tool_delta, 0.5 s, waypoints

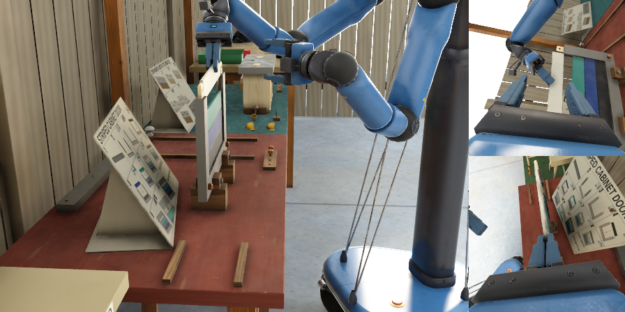R -62 201 1435, -6 78 -62, -100 0 9, 7. L 89 176 1356, -64 0 77, 0 100 0, 76. Base. Camera 555, 0 30 95, 100 1 0

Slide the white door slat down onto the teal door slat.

R482499519500504500493 L500500500 B500500500
